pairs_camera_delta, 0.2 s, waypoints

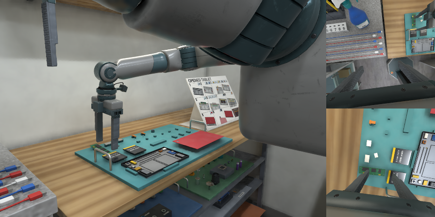R -209 125 835, -6 97 24, 74 20 -64, 85. L -270 -86 402, 0 98 20, 66 -15 74, 128. Base. Camera 345, 0 -98 -20

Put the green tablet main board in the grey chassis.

R: position x=-25 y=+3 z=+28 rotation rx=+1.1 ry=-0.6 rz=+1.3 | L: position x=+0 y=+0 z=+0 rotation rx=+0.0 ry=+0.0 rz=+0.1 | base forward=+0 left=+0 turn_left=+0.0
